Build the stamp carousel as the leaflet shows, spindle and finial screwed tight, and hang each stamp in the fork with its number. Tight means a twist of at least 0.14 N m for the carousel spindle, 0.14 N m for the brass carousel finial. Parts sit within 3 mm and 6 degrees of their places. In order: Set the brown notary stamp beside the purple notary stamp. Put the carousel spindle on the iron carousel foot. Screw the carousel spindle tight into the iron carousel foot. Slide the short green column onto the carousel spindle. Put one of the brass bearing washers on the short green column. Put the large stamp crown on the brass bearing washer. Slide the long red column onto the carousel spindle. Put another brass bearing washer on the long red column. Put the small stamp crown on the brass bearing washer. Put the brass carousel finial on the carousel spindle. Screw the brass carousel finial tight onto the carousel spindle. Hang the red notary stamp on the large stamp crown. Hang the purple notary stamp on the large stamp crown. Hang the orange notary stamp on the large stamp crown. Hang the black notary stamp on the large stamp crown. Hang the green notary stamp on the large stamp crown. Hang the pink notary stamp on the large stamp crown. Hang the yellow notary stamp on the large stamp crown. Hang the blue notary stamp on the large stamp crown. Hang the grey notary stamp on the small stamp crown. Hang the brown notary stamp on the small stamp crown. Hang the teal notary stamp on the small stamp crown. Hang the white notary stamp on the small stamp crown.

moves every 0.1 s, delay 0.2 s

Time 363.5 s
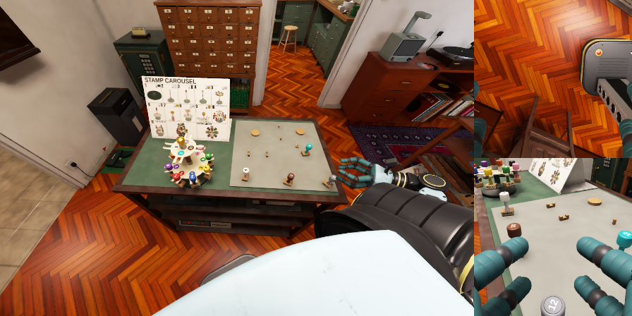C553 R602624332415525546547500588037t519473631i519526631m481526631r481473631e599602250 L377556238500600500590500544112t519566631i519434631m481434631r481566631e409514170 E474552

R499507500
R499514500500500499500
R499521500
R499523500
R499521500
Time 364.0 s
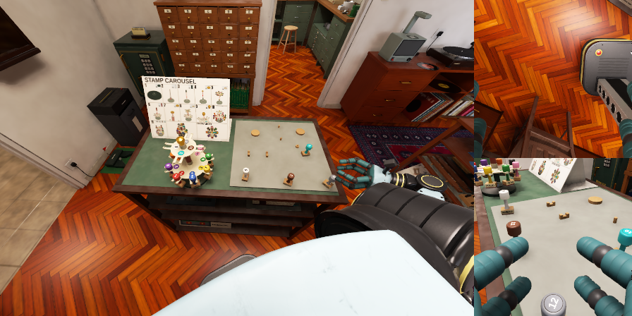C553 R602626332415525546547500588037t519473631i519526631m481526631r481473631e599603250 L377556238500600500590500544112t519566631i519434631m481434631r481566631e409514170 E474552

R500517500
R500511499
hold
hold
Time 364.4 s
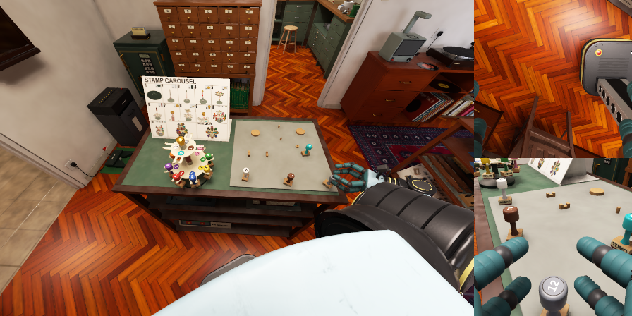C553 R601633332415526546547499588037t519473631i519526631m481526631r481473631e598604252 L377556238500600500590500544112t519566631i519434631m481434631r481566631e409514170 E474552

Rt500506500i500494500m500495500r500505500
Ri500490500r500511500
Rt500506500i500495500m500495500
Rt500506500i500495500m500495500r500504500
